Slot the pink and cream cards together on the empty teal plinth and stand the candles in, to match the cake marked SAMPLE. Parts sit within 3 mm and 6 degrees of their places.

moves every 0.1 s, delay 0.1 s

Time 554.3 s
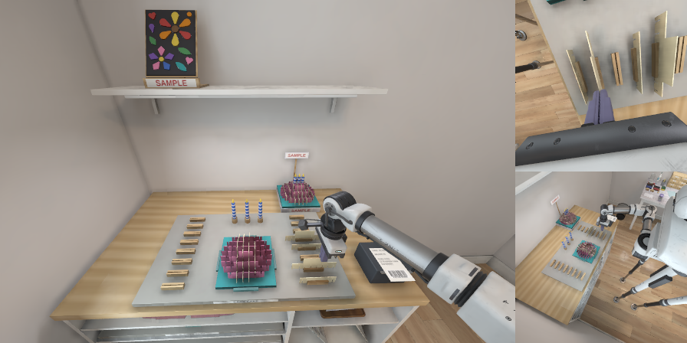C529 R558631341500600500497500600000e590569257

R482459504500493500500
R470460506500487499500
R459468508500481499500
R453477509500475500500
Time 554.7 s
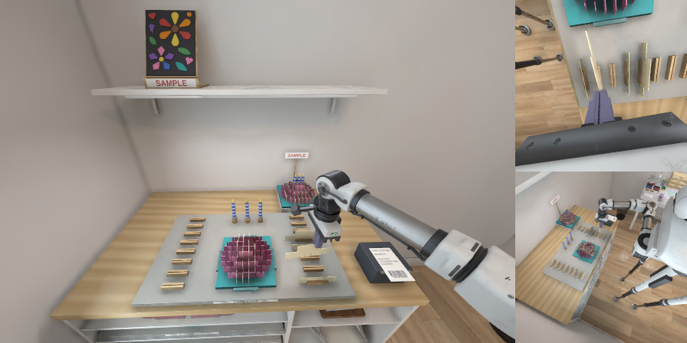C529 R549614343501600501484500599000e588561260

R449485510499470501500
R447490511499466501500
R447495511500464500500
R449498510500464500500
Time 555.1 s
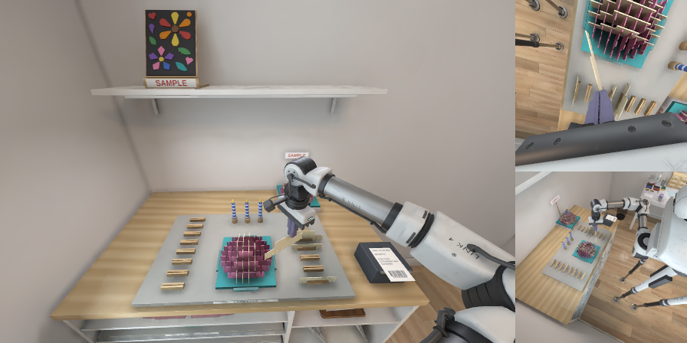C529 R528608347501600500443500582000e584558274

R449499510500464500500
R449500510500464501500
R447500511500465501500
R447501511500467501500
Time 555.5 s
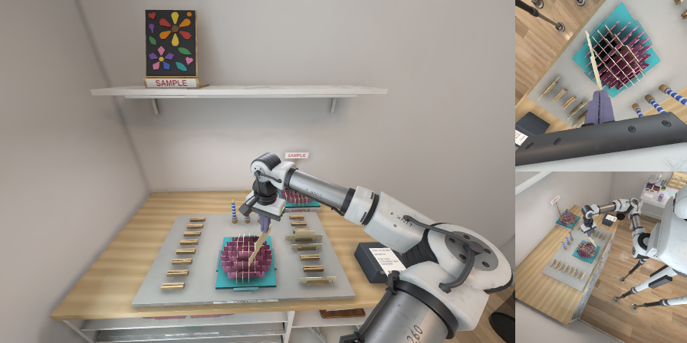C529 R506608351500600500410500543000e576559292

R447502510500470500500
R450504510500475500500
R461511508500483500500
R475518505500490500500
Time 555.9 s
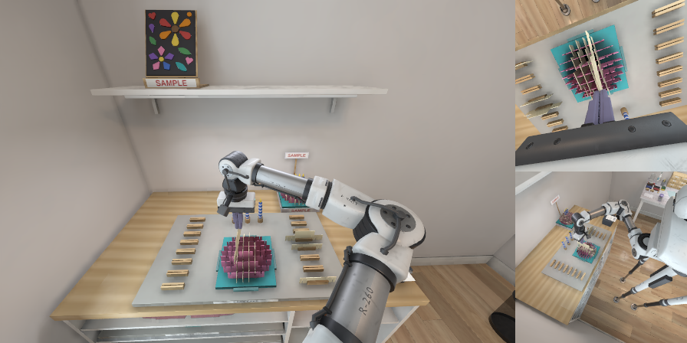C529 R485609356501600500400501504000e563561308

R488519502
R496515501
R500509500
hold
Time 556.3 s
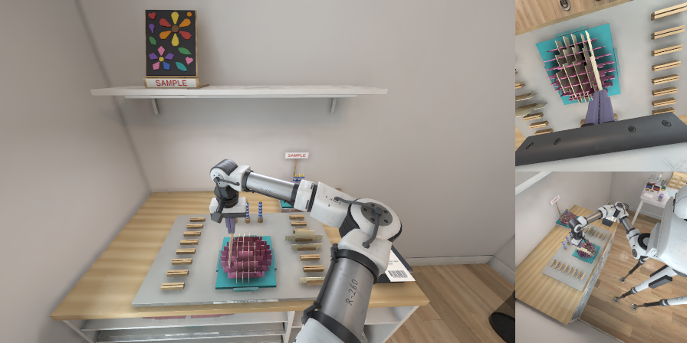C529 R480616357501600500400501498000e558564314

hold
hold
R500505500
R500511499
R500514499
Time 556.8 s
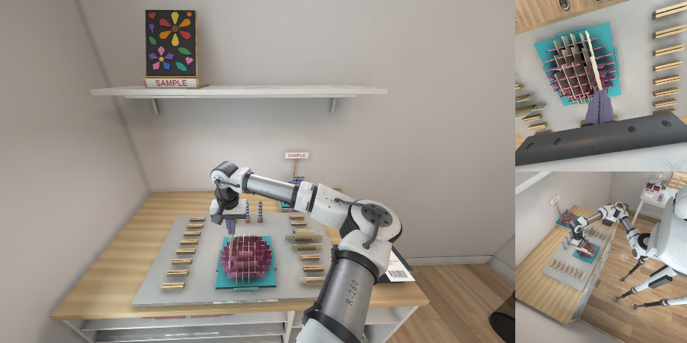C529 R480618357501600500400501498000e559565314

R500513500
R500517500
R500523500
R500521500
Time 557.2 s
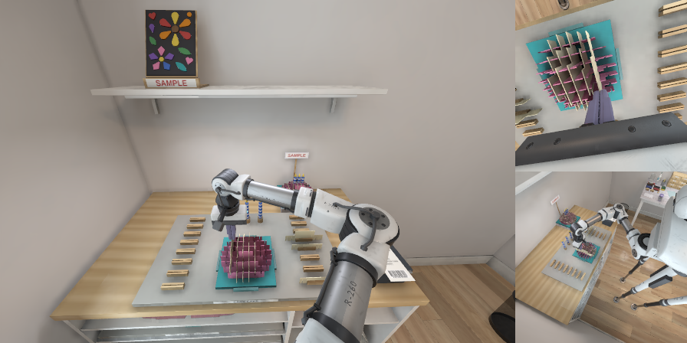C529 R480625357501600500400501498000e559568314

R500514500
R500506500
R500502500
hold
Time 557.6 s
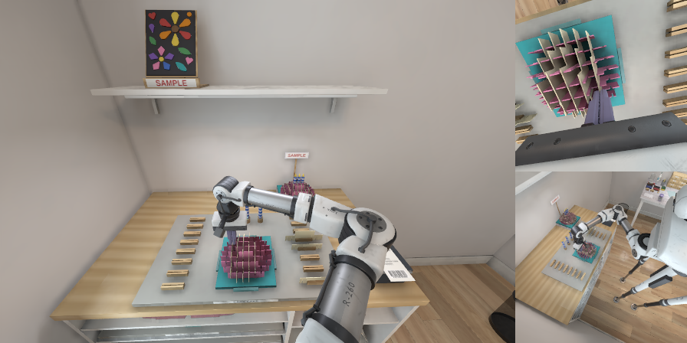C529 R480630357501600500400501498000e559571314

hold
R500500500500500500512
hold
hold
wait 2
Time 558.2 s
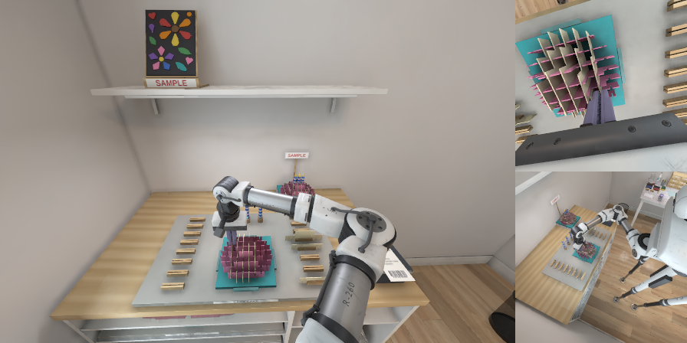C529 R480630357501600500400501498010e559571314

hold
hold
hold
R500494500
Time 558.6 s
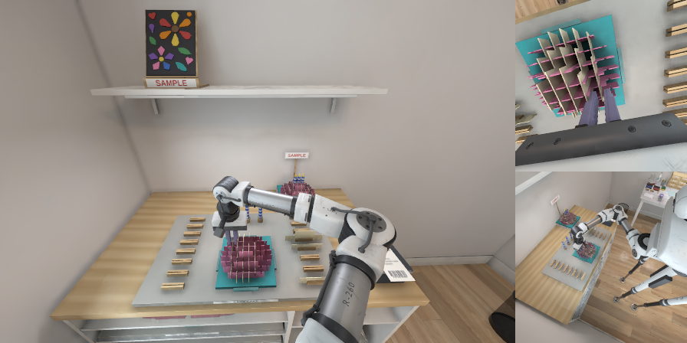C529 R480630357501600500400501498012e559571314

R501487500
R506478501500502500500
R513474503500505500500
R528478507500512500500
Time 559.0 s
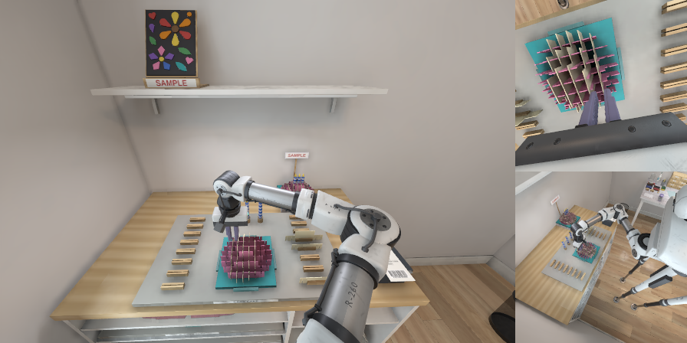C529 R482623357501600500400501500012e560569313

R542485510500519500500
R554494511500527500500
R560504512500533499500
R563512512499536498500
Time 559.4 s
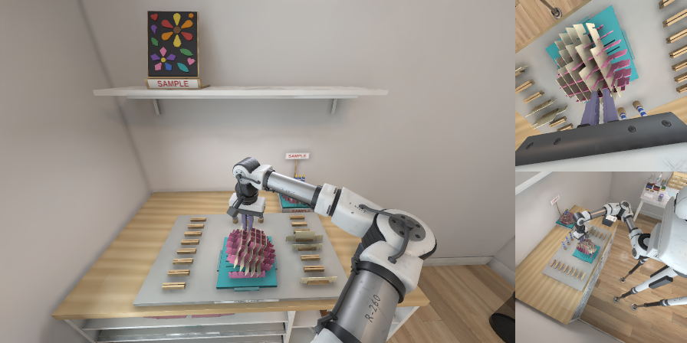C529 R497614361498600501404498529008e567565306

R563521511498537498500
R559518510498538498500
R555518509499538499500
R555519510499537499500
